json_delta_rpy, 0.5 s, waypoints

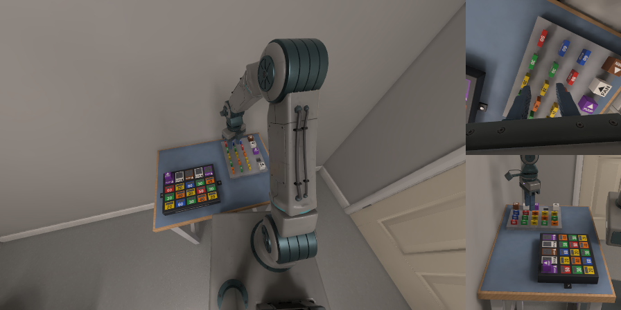R 509 118 96, 0 0 -100, 63 -78 0, 39. Camera -3 147 710, 59 -3 -81, -5 -100 0

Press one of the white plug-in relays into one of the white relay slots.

{"arm": {"position": {"x": 46.5, "y": -105.4, "z": -22.2}, "rotation": {"roll": -0.3, "pitch": 0.0, "yaw": -24.3}}}
